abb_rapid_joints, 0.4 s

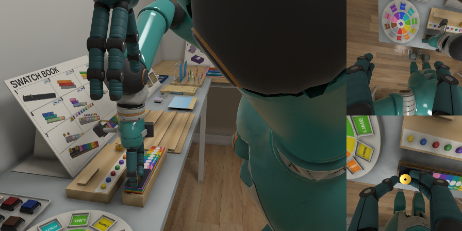R joints 156 27 -109 97 127 -62 166, 408 94 71, 0 0 -100, 15 -99 0, 23, tips 0 -21 145, 12 19 146, -12 21 146. L joints 170 85 -92 103 -47 115 -30, 375 250 346, 0 0 -100, 0 -100 0, 126, tips 0 75 145, 12 -74 147, -12 -74 147. Torso joints 338. Base. Camera 266 624 431, 9 -93 -36, -99 -10 0
T_ROB_R: MoveAbsJ [156.2,27.4,-108.7,96.8,127.1,-62.3,165.9], vmax, fine, tool0;
T_ROB_R: g_MoveTo 23.3;
T_ROB_R: Set_thumb [0.0,-20.8,145.2];
T_ROB_R: Set_index [11.5,18.6,145.5];
T_ROB_R: Set_middle [-11.5,20.6,146.4];
T_ROB_L: MoveAbsJ [169.9,85.5,-91.7,102.9,-47.1,115.4,-30.2], vmax, fine, tool0;
T_ROB_L: g_MoveTo 126.1;
T_ROB_L: Set_thumb [0.0,75.1,145.4];
T_ROB_L: Set_index [11.5,-74.1,146.5];
T_ROB_L: Set_middle [-11.5,-74.1,146.5];
Set_torso [338.2];
Set_base [0.0,0.0,0.0];

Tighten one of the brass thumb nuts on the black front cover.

T_ROB_R: MoveAbsJ [150.6,29.3,-101.3,97.3,120.2,-68.0,127.0], vmax, fine, tool0;
T_ROB_R: g_MoveTo 26.0;
T_ROB_R: Set_thumb [0.0,-21.8,145.2];
T_ROB_R: Set_index [11.5,20.5,146.0];
T_ROB_R: Set_middle [-11.5,21.1,146.3];
Set_base [-0.1,-0.2,0.0];
